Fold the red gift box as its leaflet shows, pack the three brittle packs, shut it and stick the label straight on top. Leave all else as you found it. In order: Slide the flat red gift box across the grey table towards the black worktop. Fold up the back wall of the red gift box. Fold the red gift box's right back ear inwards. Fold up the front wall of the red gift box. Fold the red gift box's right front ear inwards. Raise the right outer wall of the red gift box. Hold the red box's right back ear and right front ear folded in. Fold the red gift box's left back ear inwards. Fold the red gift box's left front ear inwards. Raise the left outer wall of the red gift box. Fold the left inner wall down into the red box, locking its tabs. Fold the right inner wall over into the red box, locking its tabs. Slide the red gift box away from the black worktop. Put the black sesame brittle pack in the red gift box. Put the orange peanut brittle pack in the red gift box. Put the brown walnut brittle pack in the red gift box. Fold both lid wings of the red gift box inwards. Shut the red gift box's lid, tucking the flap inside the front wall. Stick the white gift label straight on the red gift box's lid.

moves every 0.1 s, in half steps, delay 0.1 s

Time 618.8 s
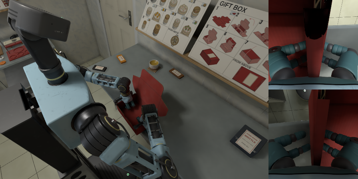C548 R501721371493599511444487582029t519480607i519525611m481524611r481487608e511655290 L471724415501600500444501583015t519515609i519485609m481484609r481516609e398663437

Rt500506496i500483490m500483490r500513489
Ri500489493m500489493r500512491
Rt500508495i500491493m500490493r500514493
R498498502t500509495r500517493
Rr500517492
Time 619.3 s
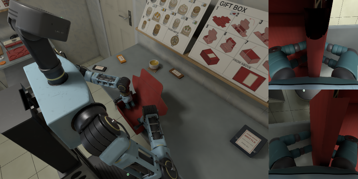C548 R502721370492599511445486582008t519489606i519512605m481512605r481492605e511655289 L471724415501600499444501583015t519515609i519485609m481484609r481516609e397663437

Rt500503498i500494495m500493495r500515492
Rt500499500i500497496m500495496r500512494
R496498504498498500500t500497501i500499497m500497497r500510495
R496502502492498496500t500496502i500500498m500499498r500508496
R496506502486498491500i500501499m500500499r500507498
R496508502483498489500i500501500m500500499r500506498
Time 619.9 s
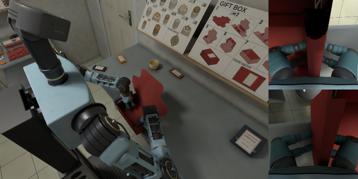C548 R502722370493599510445488583010t519489606i519515607m481514607r481493607e511655289 L471724415501600499444501583015t519515609i519485609m481484609r481516609e397663437

R496508504483498489500t500498501i500501500m500500499r500505498
R496508504i500501501m500501500
Ri500502500r500504499
Rr500503500
R500500502500500500500i500501500 L500500502500500500500
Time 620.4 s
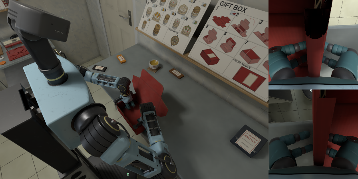C548 R502723369499600501444499583015t519486607i519517607m481516607r481494607e511656294 L471724415501600499444501583015t519515609i519485609m481484609r481516609e397663437

hold
R498500502
hold
hold
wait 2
R494510504498498500500 L496510500
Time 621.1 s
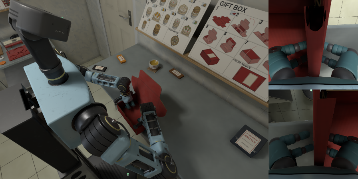C548 R503722369499600501444499583016t519486607i519518607m481517607r481495607e511656293 L471723415501600499444501583015t519515609i519485609m481484609r481516609e397663437

R492516504 L494518498502500502500
R492522504496498498500 L494518498
R494520504
R494520504498498500500
hold
